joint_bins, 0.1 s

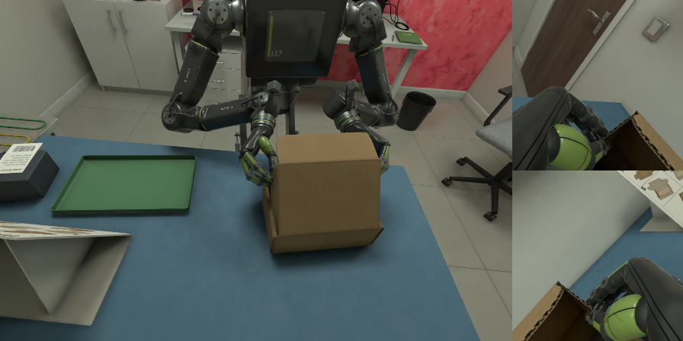R joints 29 29 -56 126 -31 -89 146, 510 -113 941, 86 42 -29, 44 -90 0, 0, tips 16 41 123, 22 55 127, 5 55 125, -12 54 120, -27 51 109. L joints 24 26 -50 126 -35 -86 142, 508 118 941, 87 -40 -28, -42 -91 -1, 0, tips 16 -40 123, 21 -54 125, 5 -54 124, -12 -50 120, -28 -51 109. Torso joints 367. Base. Camera 883 -204 1367, -68 10 -73, 10 99 4

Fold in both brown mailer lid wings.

128 129 128 128 128 128 128 0 128 128 128 128 128 128 128 128 128 128 128 128 128 128 128 128 128 128 128 128 128 128 0 128 128 128 128 128 128 128 128 128 128 128 128 128 128 128 128 128 128 128
